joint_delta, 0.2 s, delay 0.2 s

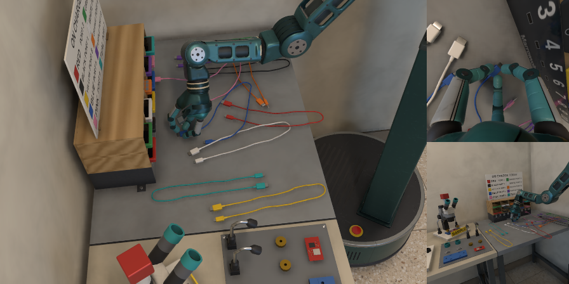R joints -44 36 65 34 -93 66, 449 424 21, 32 22 -92, 87 -46 19, 15, tips 0 -17 154, 14 8 152, -13 7 152. Torso joints 616. Base. Camera -121 1105 1058, 35 -51 -78, -86 -50 -6

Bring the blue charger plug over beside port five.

R508627258516498508501t500500499i500500500m498501501 B500500500
